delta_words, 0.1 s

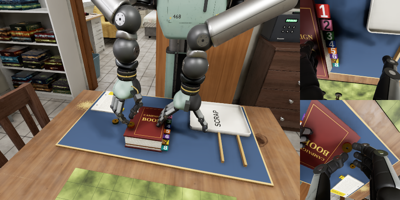R -81 386 498, -5 100 -6, -84 -7 -53, 11, tips 0 -13 143, 23 13 146, 0 16 146, -23 14 146. L 115 433 503, -8 100 1, 97 8 -22, 126, tips 0 85 140, 23 -83 142, 0 -83 141, -23 -83 142. Base. Camera 506, 0 54 84, 100 1 0

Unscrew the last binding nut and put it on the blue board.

R left 29 away 8 cw 7 open 5t500495501i500503500m500500500r500503500 L down 2 tipright 1t500500500i500503501m500502501r500501500 B500500500
